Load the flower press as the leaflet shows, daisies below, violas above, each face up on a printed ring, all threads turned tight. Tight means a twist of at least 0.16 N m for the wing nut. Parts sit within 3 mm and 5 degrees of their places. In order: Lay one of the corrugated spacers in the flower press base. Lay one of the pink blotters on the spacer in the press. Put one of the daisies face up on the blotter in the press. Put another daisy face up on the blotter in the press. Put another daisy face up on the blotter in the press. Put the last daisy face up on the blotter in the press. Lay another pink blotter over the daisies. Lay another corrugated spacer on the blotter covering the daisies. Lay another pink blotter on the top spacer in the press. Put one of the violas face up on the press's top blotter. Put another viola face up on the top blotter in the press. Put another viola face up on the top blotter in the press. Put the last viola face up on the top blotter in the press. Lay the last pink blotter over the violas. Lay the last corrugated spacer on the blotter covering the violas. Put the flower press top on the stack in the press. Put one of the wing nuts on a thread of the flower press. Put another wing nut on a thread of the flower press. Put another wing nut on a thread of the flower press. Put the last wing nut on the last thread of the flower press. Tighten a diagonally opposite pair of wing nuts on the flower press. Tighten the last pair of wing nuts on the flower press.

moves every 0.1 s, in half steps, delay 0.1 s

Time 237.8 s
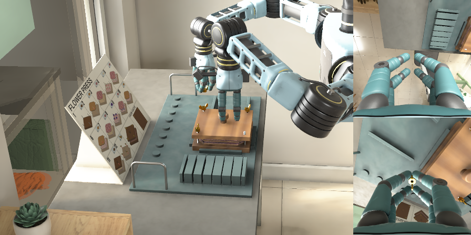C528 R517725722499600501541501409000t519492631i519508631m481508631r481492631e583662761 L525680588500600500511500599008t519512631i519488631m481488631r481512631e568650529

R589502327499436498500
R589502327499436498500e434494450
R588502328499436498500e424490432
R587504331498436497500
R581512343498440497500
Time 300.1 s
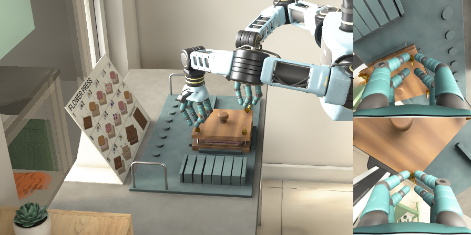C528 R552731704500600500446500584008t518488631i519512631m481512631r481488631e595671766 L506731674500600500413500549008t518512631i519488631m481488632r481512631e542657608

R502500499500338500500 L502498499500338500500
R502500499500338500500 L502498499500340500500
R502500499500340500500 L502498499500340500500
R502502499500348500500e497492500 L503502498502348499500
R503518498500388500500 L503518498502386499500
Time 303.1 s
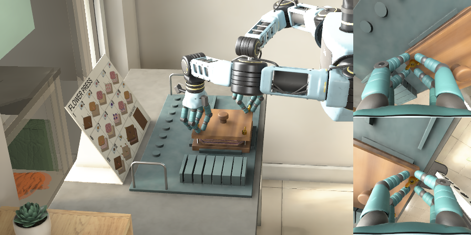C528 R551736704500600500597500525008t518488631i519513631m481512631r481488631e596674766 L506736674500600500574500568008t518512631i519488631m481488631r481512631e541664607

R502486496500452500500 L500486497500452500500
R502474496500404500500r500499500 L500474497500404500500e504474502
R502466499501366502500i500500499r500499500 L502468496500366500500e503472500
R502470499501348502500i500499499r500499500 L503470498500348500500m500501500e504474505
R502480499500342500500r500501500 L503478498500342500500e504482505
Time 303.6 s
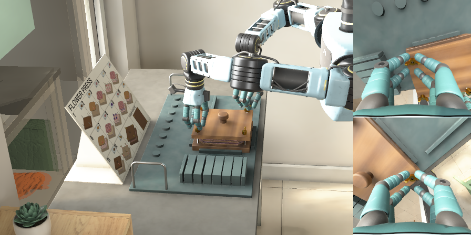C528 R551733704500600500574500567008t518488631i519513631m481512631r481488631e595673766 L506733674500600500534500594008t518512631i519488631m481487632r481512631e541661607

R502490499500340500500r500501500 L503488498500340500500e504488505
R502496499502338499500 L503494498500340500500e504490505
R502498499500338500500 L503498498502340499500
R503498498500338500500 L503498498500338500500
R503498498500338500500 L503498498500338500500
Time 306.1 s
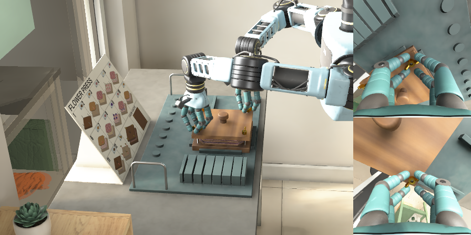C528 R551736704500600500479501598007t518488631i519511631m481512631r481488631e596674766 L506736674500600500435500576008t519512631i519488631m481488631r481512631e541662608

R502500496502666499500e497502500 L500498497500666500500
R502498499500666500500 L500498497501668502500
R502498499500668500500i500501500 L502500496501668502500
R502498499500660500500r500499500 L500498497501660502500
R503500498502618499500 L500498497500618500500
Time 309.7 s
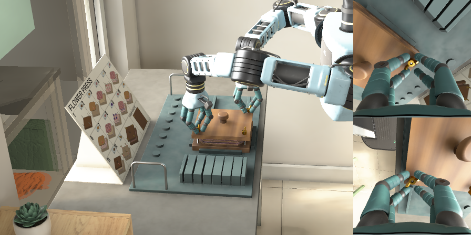C528 R552736704500600500401500512007t518488631i519512631m481512631r481489631e595674766 L506736673500600500407500464008t519512631i519488631m481488631r481512631e542659609

R502500499501666502500 L503500498500666500500t499500500
R502498499501668502500 L502500496498668501500
R503500498501668502500 L502498496501668502500
R502498496500668500500e500504500 L502500496501668502500m500499499
R502500496500668500500 L502500496501666502500
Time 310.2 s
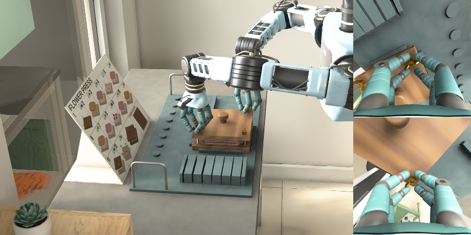C528 R551736704500600500468500595007t518488631i519512631m481512631r481488631e596675766 L506736674500600500427500569008t518512631i519488631m481488631r481512631e541662608

R500498497500666500500 L500500497501666502500
R502500499500666500500i500501500 L500498497500668500500
R502498499501666502500 L500498497500668500500t501500500
R503500498500660500500i500501500e500498500 L500498497500660500500
R503498498500618500500 L500498497501618502500
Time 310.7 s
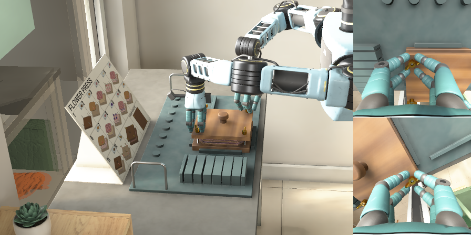C528 R551736704500600500571500570008t518488631i519512631m481512631r481488631e596676766 L506736674500600500530500595008t518512631i519488631m481489630r481512631e541664607

R500498497500570500500 Lm500498501
hold
hold
Lm500498501
hold
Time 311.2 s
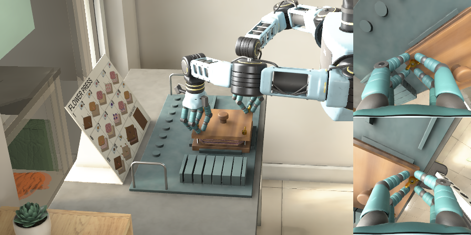C528 R551736704500600500597500525008t518488631i519512631m481512631r481488631e596676766 L506736673500600500573500568008t519512631i519488631m481488631r481512631e541665606

R503496498500492500500 L502498499500492500500
R503486498500452500500 L502486499500452500500m500499501
R503474498500404500500 L503472498500406500500
R502468499500366500500 L503466498500368500500e502472503
R502470499500348500500 L503470498500348500500m500501500
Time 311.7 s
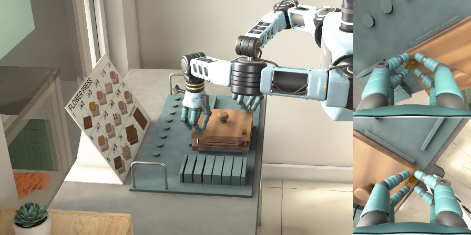C528 R551735704500600500590500543008t518488631i519513631m481512631r481488631e596675766 L506735674500600500559500581008t519512631i519488631m481487632r481512631e541664606

R502480499501342502500 L503480498500342500500
R502488499501340502500i500499500 L503488498500340500500
R502496499501340502500 L503494498502340499500
R502498499500338500500 L503498498502338499500
R502498499500338500500 L502498496500338500500
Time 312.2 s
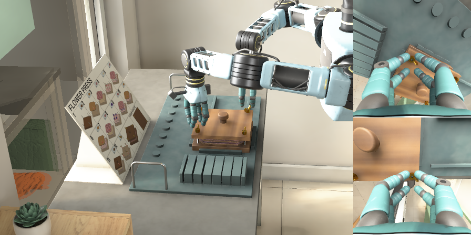C528 R551731704500600500508500600008t518488631i519512631m481512631r481488631e596674766 L506731674500600500460500592008t519512631i519488631m481487632r481512631e541659607

R502498499500338500500e496490498 L502498496500338500500
R502498499500340500500 L500498497500338500500
R503500498500340500500 L502498499500340500500e507486512
R502498496500338500500 L502498499502340499500
R502498496500338500500 L503500498502340499500
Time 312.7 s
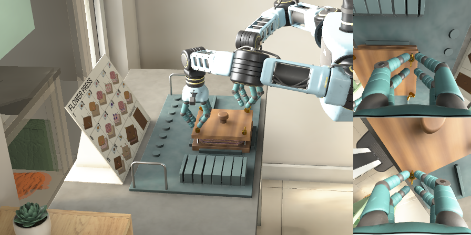C528 R551731704500600500416500554008t518488631i519512631m481512631r481488631e596673766 L506731674500600500400500507008t519512631i519488631m481487632r481512631e542657607

R500498497500338500500 L502498496502338499500
R502502499500346500500 L503502498500346500500
R502520499500388500500 L503518498500386500500
R502536499500440500500 L502536499500440500500
R502536499500512500500 L502536499500512500500
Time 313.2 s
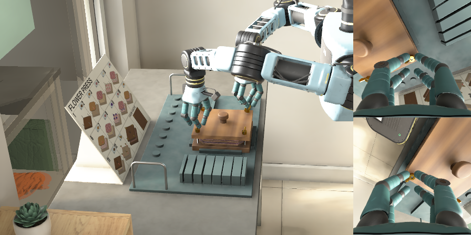C528 R552732704500600500411500455008t518488631i519512631m481512631r481488631e596673766 L506732673500600500442500418008t519512631i519488631m481487632r481512631e542655609

R502522499500570500500 L500524497500570500500
R503508498501616502500 L502508496500616500500
R503502498501644502500 L502500496500644500500
R503500498500658500500e499502498 L502498496500658500500
R500500497500664500500 L502500499500664500500t499500500
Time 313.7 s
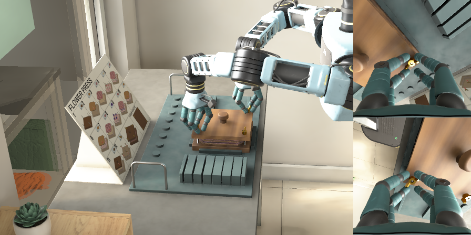C528 R552736704500600500400500493007t518488631i519512631m481512631r481488631e596675766 L506736673500600500415500447008t519512631i519488631m481488632r481512631e542658609

R500500497500666500500i500501500 L502500499500666500500m500501499
R502498499500668500500 L503500498501668502500
R502500499500668500500 L502500496501668502500
R503500498500668500500 L502500496501668502500
R502500499500668500500e499500498 L500500497500668500500
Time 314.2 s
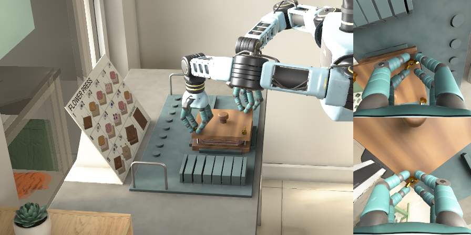C528 R551736704500600500450500586008t518488631i519512631m481512631r481488631e596676766 L506736674500600500415500553008t518512631i519488631m481488631r481512631e541661608

R503500498500658500500i500501501 L500498497500658500500
R502498499500618500500 L500498497500618500500
hold
Rr500501500
hold
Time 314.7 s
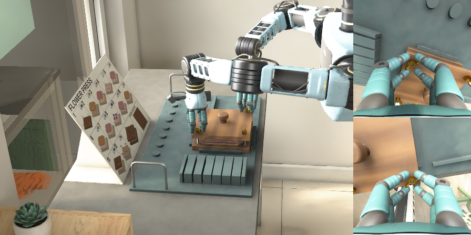C528 R551736704500600499539500592008t518488631i519512631m481512631r481488631e596676766 L506736674500600500491500600008t518512631i519488631m481488631r481512631e541663607

hold
hold
R503500498502518499500t500505500i500495500m500495500r500506500 L500498497501518502500t500495500i500505500m500505500r500494500
R503500498502536499500r500505500 L500498497501536502500
R503500498500550500500t500505500i500494500m500495500r500506500 L500498497501550502500t500495500i500505500
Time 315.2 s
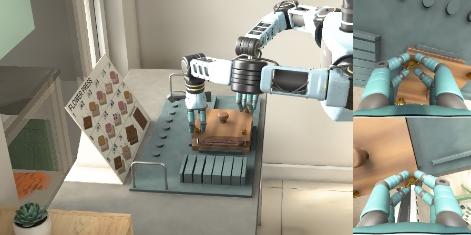C528 R551736704500600500544500590006t518489631i519511631m481512631r481488631e596676766 L506736673500600500497500600006t518511631i519489631m481488631r481511631e541663607

R500500497501554502500t500505500i500494499m500495500r500506499 L502500499500554500500t500495500i500505500m500506500r500496500
R500500497501550502500t500502499i500494498m500496499r500505498 L502500499500550500500t500499499i500502499m500503499r500498499
R500500497500546500500t500507497i500486494m500489495r500512495 L502500499500544500500t500494497i500509496m500510496r500491496
R500498497500540500500t500513493i500478488m500480489r500520489 L500500500500540500500t500493497i500511495m500511495r500490495
R500498497500538500500i500478488m500480489r500521489 L500498500500536500500t500488495i500518491m500519491r500482491
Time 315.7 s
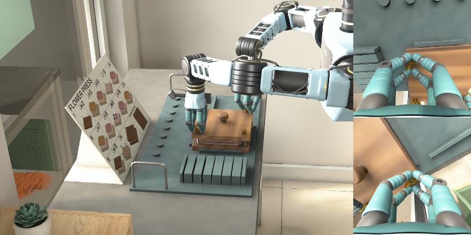C528 R552736704500600500571500571000t518495631i519507632m481506631r481494631e596676766 L506736673500600500529500596000t518506631i519493631m481491632r481505631e541664607

R503498498500536500500t500506497i500488494m500490495r500511495 L500498500500536500500t500484492i500524486m500525486r500477486e503496508
R503500498500536500500t500501499i500495497m500496498r500504498 L500498500501536502500
R503500498500536500500m500497498r500503498 L500498500501536502500
R502500499500536500500i500496498 L502498499501536502500
R500498497500536500500t500502499 L502498499500536500500
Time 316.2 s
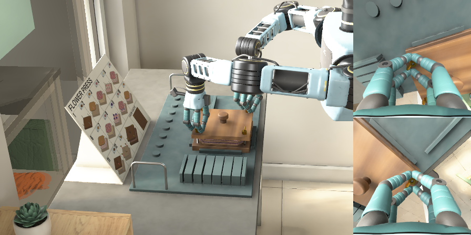C528 R552736704500600500586500551000t518494631i519506631m481507631r481495631e596677766 L506736673500600500551500586000t518504630i519494631m481493631r481503630e541663607

R500498497500534500500 L502498499500534500500
R500498497500530500500i500497498 L502498499500530500500
R502498499500522500500m500496498r500502499 L502498499500522500500
R502498499500498500500 L503498498500498500500
Rt500502499
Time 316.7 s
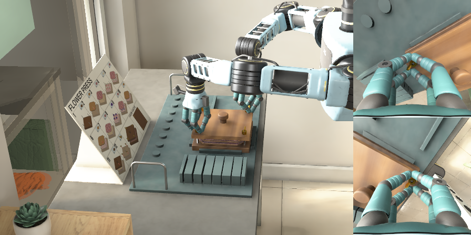C528 R551736704500600500594500533000t518493631i519506630m481508631r481495630e596677766 L506736673500600500568500573000t519504630i519494631m481493631r481503630e541664607

hold
hold
hold
L502498499500510500500
L502500499500522500500
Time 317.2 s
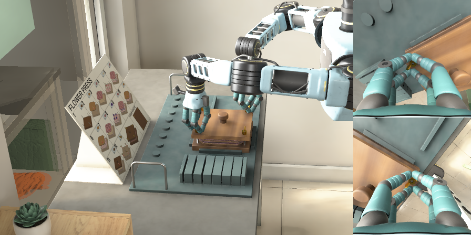C528 R551736704500600500593500536000t518493630i519506630m481508630r481495630e596677766 L506736673500600500565500576000t518504630i519494631m481493631r481503630e541664607

L502500499500530500500
L502500499500534500500
L503498498500536500500
L503498498500536500500
Rt500501499i500497498 L502498499500498500500
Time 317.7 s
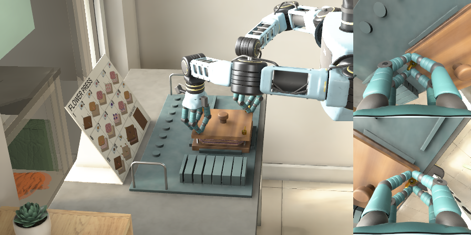C528 R551736704500600500593500536000t518493630i519506630m481508630r481495630e596677766 L506736673500600500577500564000t519504630i519494631m481493631r481503630e541664607

L502498499500488500500
Rm500497499r500502499
Ri500497499
hold
R502498499500498500500 L502500499500498500500i500524486
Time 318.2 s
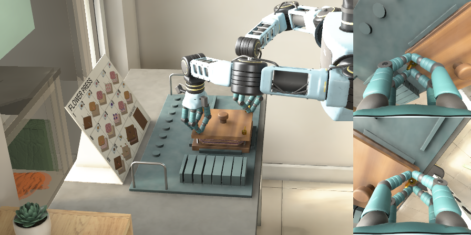C528 R552736704500600500593500536000t518493630i519506630m481508630r481494630e596677766 L506736673500600500577500564000t518504630i519494631m481493631r481503630e541664607

R502498499500466500500t500501500i500498499m500498499r500501499 L502500499500466500500t500489494i500520489m500520489r500482490
R502498499500424500500t500497501i500503500m500502500r500496500 L502498499500424500500t500497498i500509495m500509495r500494496
R502480499500414500500t500493501i500507501m500506501r500493501 L502478499501414502500t500505500i500497499m500499499r500506500
R502454499500436500500i500507501m500506501r500493501 L503450498501436502500t500504501i500497500m500499500r500505501
R501426504t500484501i500517501m500516501r500483501 L506422488t500514501i500486501m500487501r500516501
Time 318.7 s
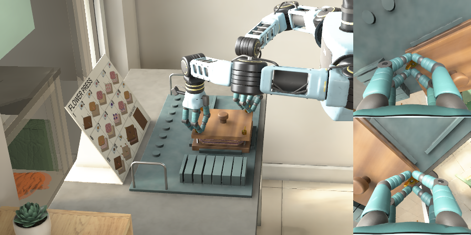C528 R552736704501600500580500561002t518490631i519509630m481509631r481491631e596677766 L506736673500600500556500583000t518506631i519494631m481492631r481505630e541664607

R502408516t500478500i500523500m500523500r500476500 L509406473t500524501i500475501m500476501r500525501
R499406538r500480500 L517404449t500522500m500477500r500524500
R494414562 L524414429
R493422580 L529424413
R492428589i500501500m500501500 L533432405
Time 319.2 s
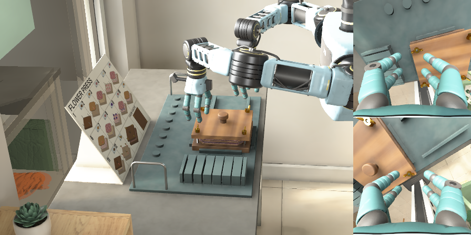C528 R551720709500600499570500571049t518467631i519532631m481532631r481468632e600671768 L508720668499600500543500590045t518531631i519470632m481470632r481530631e539654598

R493434590r500500499 L533436405r500501500
R494440585t500501500i500499500m500499500r500501500 L531440409e512460410
R496454564 L524454429e512470436
R499472538 L516472455
hold
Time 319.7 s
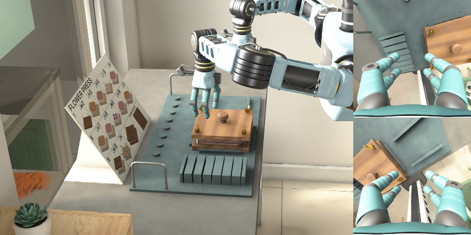C528 R549708726500600499570500571051t518466631i519533631m481533631r481467631e610666770 L513708651499600501543500590049t518533631i519467631m481467631r481533631e540645579

hold
hold
hold
hold
hold
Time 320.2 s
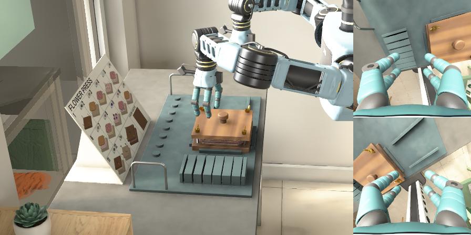C528 R549706728501600500570500571050t518467631i519533631m481533631r481467631e611665770 L514706648500600500544500590049t518533631i519467631m481467631r481533631e541644576

hold
hold
hold
hold
hold
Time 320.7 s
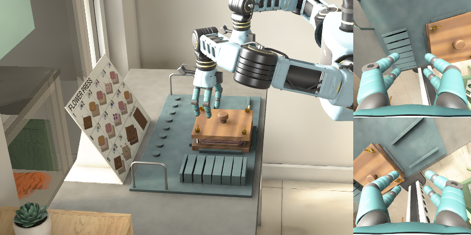C528 R549706728501600500570500571050t518467631i519533631m481533631r481467631e611665770 L514706648500600500544500590049t518533631i519467631m481467631r481533631e541644577

done
